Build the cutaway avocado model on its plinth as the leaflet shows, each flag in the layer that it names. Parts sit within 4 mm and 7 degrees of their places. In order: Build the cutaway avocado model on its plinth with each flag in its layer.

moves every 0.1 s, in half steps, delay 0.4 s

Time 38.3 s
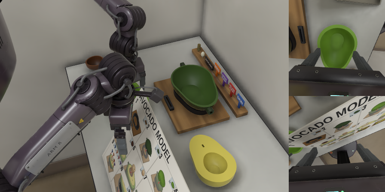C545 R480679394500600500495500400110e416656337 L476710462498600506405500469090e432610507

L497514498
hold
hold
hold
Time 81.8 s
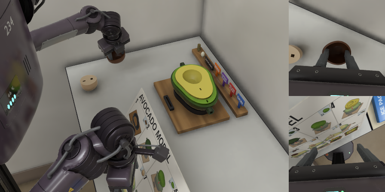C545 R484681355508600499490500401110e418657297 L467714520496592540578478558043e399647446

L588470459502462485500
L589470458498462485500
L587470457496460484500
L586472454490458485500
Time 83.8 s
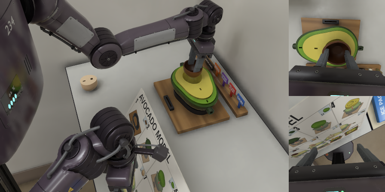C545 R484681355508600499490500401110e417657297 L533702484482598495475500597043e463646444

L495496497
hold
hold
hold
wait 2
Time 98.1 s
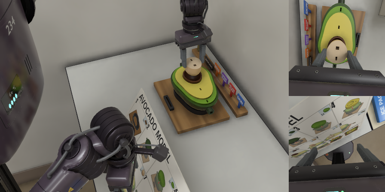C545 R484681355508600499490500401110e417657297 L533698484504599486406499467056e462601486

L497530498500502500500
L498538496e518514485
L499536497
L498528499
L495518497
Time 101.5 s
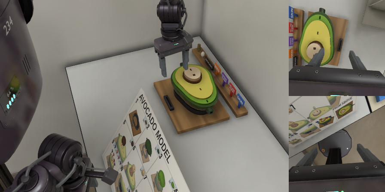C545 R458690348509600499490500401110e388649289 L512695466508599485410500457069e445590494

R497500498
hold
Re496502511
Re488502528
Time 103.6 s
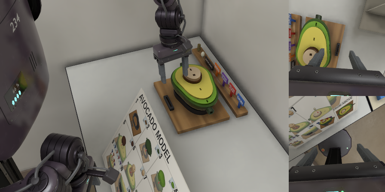C545 R462690352509600499483500401110e386649319 L522695465508598484408501462069e463589502

B509515484
hold
hold
hold
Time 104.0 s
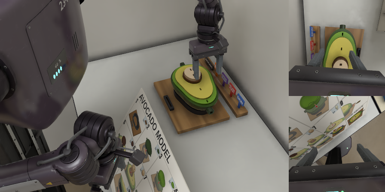C545 R475690364508600497471499404110e392649337 L548696468504598483404500474069e491589510

hold
hold
hold
hold
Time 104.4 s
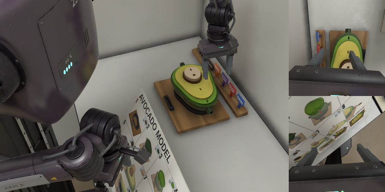C545 R475690363508600497469500405110e392649337 L550695466505598483403501475069e492588511

hold
hold
hold
L500504517500492500460
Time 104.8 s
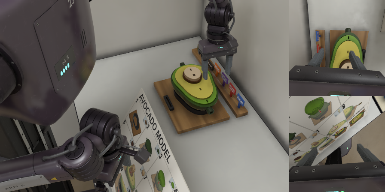C545 R476690364508600497469500405110e393649338 L551696467504598483403500475069e492589511

L502512537498482499460
L501518559497470497460
L499522578498460495500
L497524588498454495500
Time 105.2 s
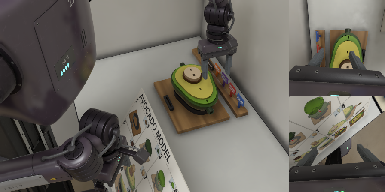C545 R475690364508600497469500405110e393649338 L551696467505598483403500475069e492588511

L498524592498452495466
L499526595498452495500
L499528595497452497500
L497526594495452496500
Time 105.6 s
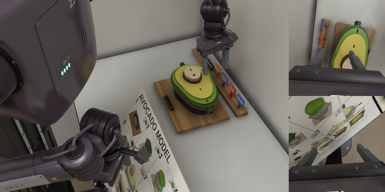C545 R476690364508600497469500405110e393649338 L551700481511598483413502451053e488584513

L495526594496454494500
L495528595498454495500
L493530593498454495500
L493530588498456495500
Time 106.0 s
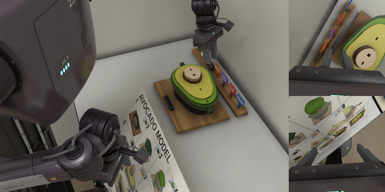C545 R476690364508600497469500405110e393649338 L551707503519597486437502423027e487583513

L493532580499460497500
L493528563499470497500
L495524540499482497500
L495516521501490498500
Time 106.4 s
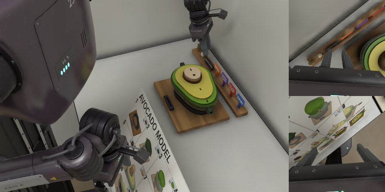C545 R476690364508600497469500405110e393649338 L550715526528596492471501404027e488587513

L498508506
L497502501
hold
hold
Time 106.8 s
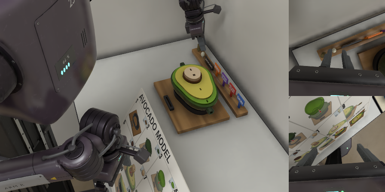C545 R476690364508600497469500405110e392649338 L550720536529595496487500401027e490593511

hold
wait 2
L501498498
hold
hold
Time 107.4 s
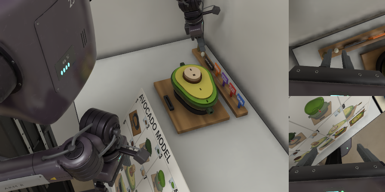C545 R476690364508600497469500405110e393649338 L550721537530595497488500401027e490594511

hold
L498508499500498500500
L497520501
L498528499
L498530499
L498526499
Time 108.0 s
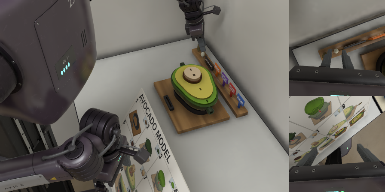C545 R476690364508600497469500405110e393649338 L550721537530595497488500401027e490595511

L496518499500500500474
L496510499
hold
hold
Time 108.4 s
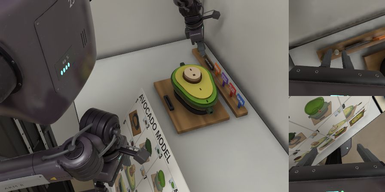C545 R476690364508600497469500405110e393649338 L550728537530595497488500401027e492602509

hold
hold
hold
hold
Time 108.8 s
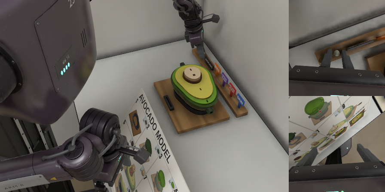C545 R476690364508600497469500405110e392649338 L550730537529595496488500401018e492603508

hold
L498490499
L499480497
L499476497
L497472497
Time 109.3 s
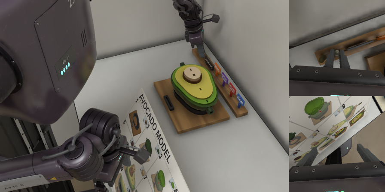C545 R476690364508600497469500405110e393649338 L550730537529596497488500401014e492603508

L496458488
L494444475
L488436449499500497500
L482434424
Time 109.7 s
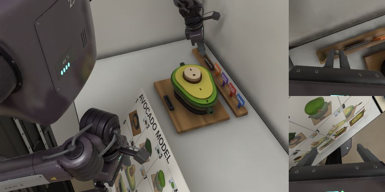C545 R476690364508600497469500405110e393649338 L550725536529596497488500401014e491599510

L478438412
L476446405e475450506
L474454402
L472456404
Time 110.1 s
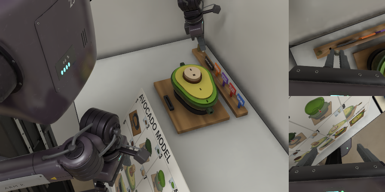C545 R476690364508600497469500405110e392649338 L548713526531595497489500401014e486583513

L470460403
L468464402
L468472409
L469482419
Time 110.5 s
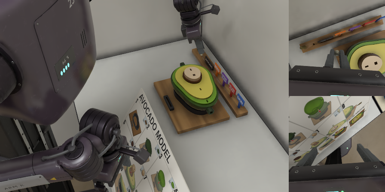C545 R476690364508600497469500405110e393649338 L542702506531595497489500401014e481572514

L478496442
L485506463
L490510480
L494510492
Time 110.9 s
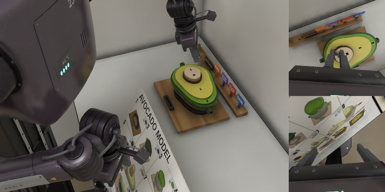C545 R475690364508600497469500405110e393649338 L536696486531595496489500401014e478568514

L496508499
L496504499
hold
hold
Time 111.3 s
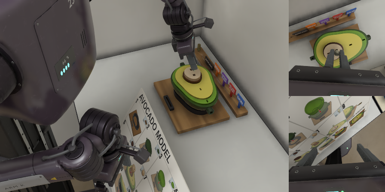C545 R476690364508600497469500405110e393649338 L534698481531595496488500401014e480571514

hold
L501502498499500502500
L501506498
L498508499
L496510499
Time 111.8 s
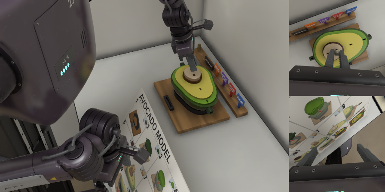C545 R476690364508600497469500405110e393649338 L534699481530595496488500401014e480571514

L496508499
L498506499
L498506499
L499506497
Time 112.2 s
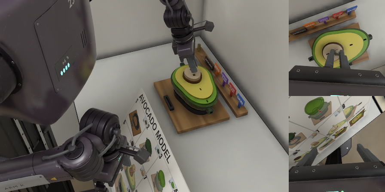C545 R476690364508600497469500405110e393649338 L534701481530595496488499401014e481573514

hold
hold
hold
L498502499
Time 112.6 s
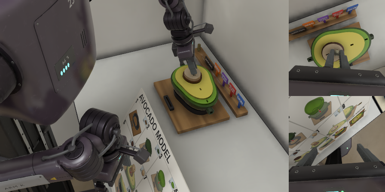C545 R476690364508600497469500405110e393649338 L534703480530595496488499401014e482574514

L498508499
L496510499
L496508499
hold
L496500499500500500512
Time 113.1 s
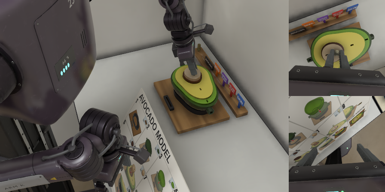C545 R476690364508600497469500405110e393649338 L534704480530595496488499401014e483575514

hold
L498500499
hold
hold
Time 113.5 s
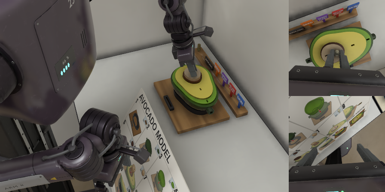C545 R476690364508600497469500405110e393649338 L534705480530595496488499401014e483576514

hold
hold
hold
hold
hold
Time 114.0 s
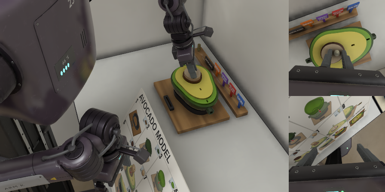C545 R476690364508600497469500405110e393649338 L534706481530595496488499401026e483576514

hold
hold
L498486499
L498474499
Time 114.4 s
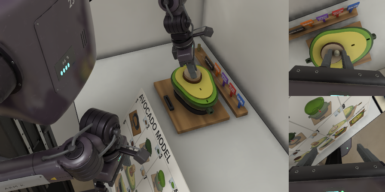C545 R476690364508600497469500405110e393649338 L534706481530595496488499401026e483576514

L496466499
L497464501
L504464520499502497500
L508468545500502494500
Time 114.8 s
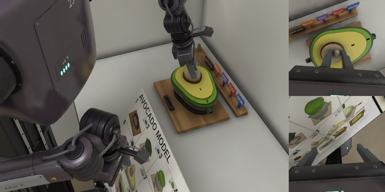C545 R476690364508600497469500405110e393649338 L534704481530595496489499401026e482574514

L513484572499500489500
L517500591499498485500
L517510597501494479500
L518518595502490475500
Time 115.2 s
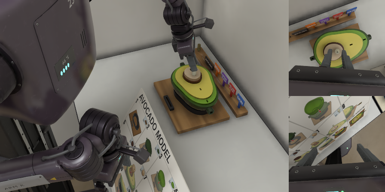C545 R476690364508600497469500405110e393649338 L535696484531595495488499401026e478567514

L519526593503486473500
L518530589503484472500
L516530582502482469500
L514530575502480469500
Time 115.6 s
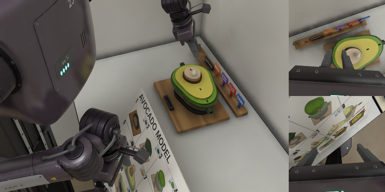C545 R476690364508600497469500405110e393649338 L539697504543590497491501400026e478566514

L514530568503480472500
L513530561503480472500
L512530557503480472500
L509530554503478472500
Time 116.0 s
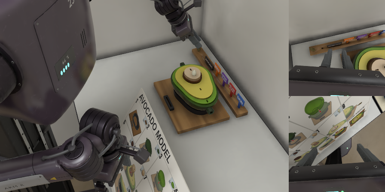C545 R476690364508600497469500405110e393649338 L544705525563577506506503400026e482578514

L509528548503478472500
L507526541503480473500
L504520531503484478500
L501514522503488484500e503552480
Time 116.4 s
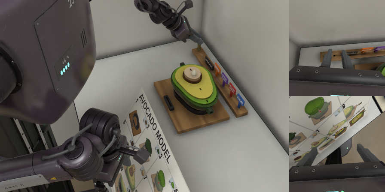C545 R476690364508600497469500405110e393649338 L547711537575564516519503402026e487595512

L501508511501492490500
L501504504
L496502501501498498500
hold
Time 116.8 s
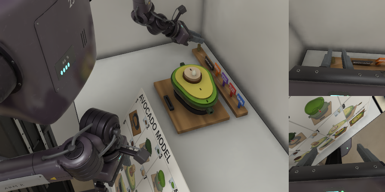C545 R476690364508600497469500405110e393649338 L548716546582550527531500405026e488610507

hold
L498498499
L498496499500498500500
L498498499500492500500
